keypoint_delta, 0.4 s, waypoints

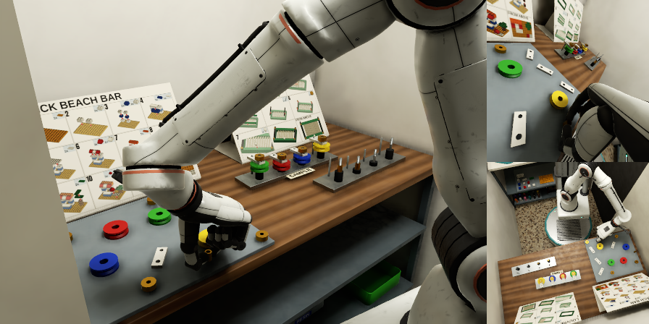R -71 491 610, -2 100 -1, 62 2 78, 1, tips 24 50 154, 27 81 156, 9 64 89, -14 60 80, -31 59 72. Base. Camera 1330, 0 41 91, 100 1 0

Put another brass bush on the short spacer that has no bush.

R526438525504499504498499497t501504498i501495498m500500500r500501499l501500500 B500500500
